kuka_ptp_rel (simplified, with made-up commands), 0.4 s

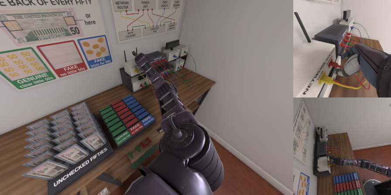R joints 50 51 -14 59 8 -75 100, 564 -618 236, 59 -15 -80, -27 -96 -1, 22, tips 13 16 104, 13 64 105, 5 36 59, -8 34 51, -18 33 46. Torso joints 699. Base. Head -52 45. Camera 102 -68 623, 43 -56 -71, -79 -61 0

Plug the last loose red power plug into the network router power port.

PTP_REL {A1 -25.53, A2 13.06, A3 11.87, A4 21.57, A5 14.04, A6 7.71, A7 0.64}
GRIP(21.3)
SET_middle({middle_x 0.0, middle_y -0.1, middle_z 1.4})
SET_ring({ring_x 0.1, ring_y 0.3, ring_z 2.9})
SET_little({little_x 0.0, little_y 0.8, little_z 2.4})
